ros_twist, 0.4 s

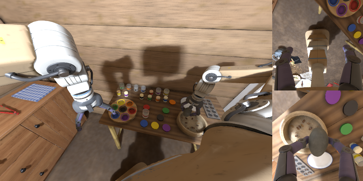R 208 -541 141, 1 0 -100, 98 20 1, 36, tips 0 -26 144, 0 27 146. L 347 -14 321, 0 0 -100, 0 -100 0, 126, tips 0 75 146, 0 -74 147. Base. Head -32 42. Camera 84 -46 676, 63 -39 -67, -53 -85 0

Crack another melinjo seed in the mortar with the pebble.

right_twist: {linear: {x: 0.079, y: 0.021, z: -0.092}, angular: {x: 0.00, y: 0.00, z: 1.36}}
right_gripper: {position: 0.021}
right_thumb: {thumb_x: 0.000, thumb_y: 0.000, thumb_z: 0.000}
right_index: {index_x: 0.000, index_y: 0.000, index_z: 0.000}
left_twist: {linear: {x: 0.003, y: -0.003, z: 0.000}, angular: {x: 0.01, y: 0.01, z: 0.00}}
left_gripper: {position: 0.126}
left_thumb: {thumb_x: 0.000, thumb_y: 0.000, thumb_z: 0.000}
left_index: {index_x: 0.000, index_y: 0.000, index_z: 0.000}
cmd_vel: {linear: {x: 0.000, y: 0.000}, angular: {z: 0.000}}
head: {pan: 0.00, tilt: 0.00}
